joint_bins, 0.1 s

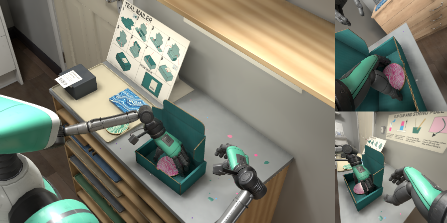R joints 45 31 -17 76 88 -70 -23, 598 -167 996, -5 57 -82, 77 54 33, 44, tips 15 17 124, 21 76 125, 4 76 125, -12 76 121, -28 78 109. L joints 48 14 -41 69 63 -71 -47, 556 18 837, 0 -1 -100, -27 96 -1, 96, tips 15 12 123, 21 -106 124, 4 -107 125, -13 -107 121, -28 -105 102. Torso joints 285. Base. Camera -104 -717 2083, 47 53 -70, 75 -66 1

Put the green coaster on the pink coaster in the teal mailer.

128 128 128 128 128 128 128 117 128 128 128 128 128 128 128 128 128 128 128 128 128 128 128 129 129 128 131 128 126 130 255 128 128 128 128 128 128 128 128 128 128 128 128 128 128 128 128 128 128 128
